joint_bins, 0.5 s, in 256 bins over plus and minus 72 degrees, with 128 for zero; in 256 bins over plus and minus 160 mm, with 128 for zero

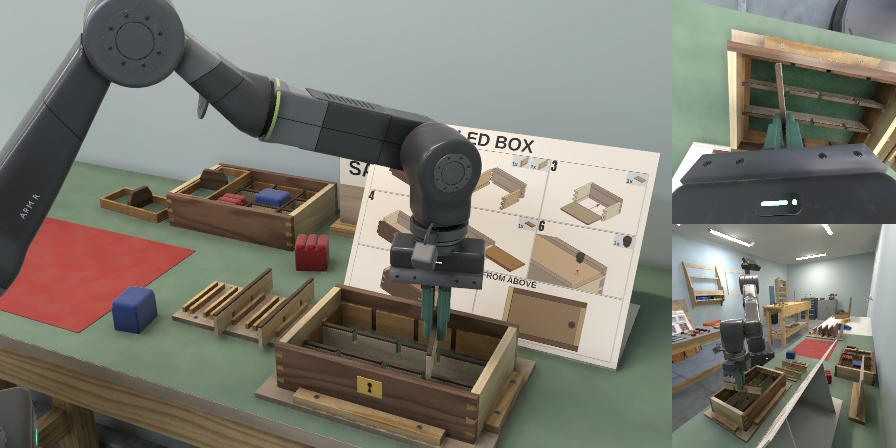R joints 4 50 59 0 72 117, 678 -105 940, 0 0 -100, -86 51 0, 5. Torso joints 431. Base. Camera 284 -919 1504, 28 86 -42, 95 -32 -2

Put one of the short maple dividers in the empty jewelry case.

128 129 130 128 125 152 0 128 128 128 128
